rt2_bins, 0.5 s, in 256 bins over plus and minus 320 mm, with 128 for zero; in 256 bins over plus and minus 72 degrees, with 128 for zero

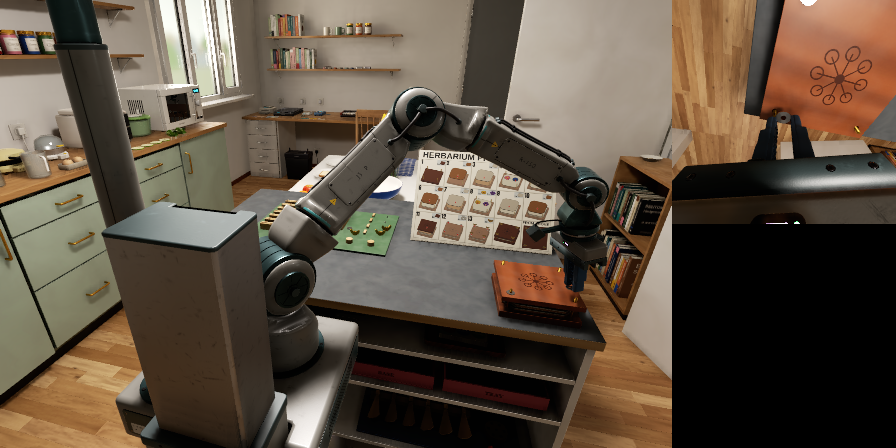R 354 -567 101, 8 -18 -98, 93 36 1, 16. Base. Camera -451 -258 560, 87 25 -42, 27 -96 -1

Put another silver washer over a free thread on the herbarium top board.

0 126 124 128 128 129 128 232 128 128 128
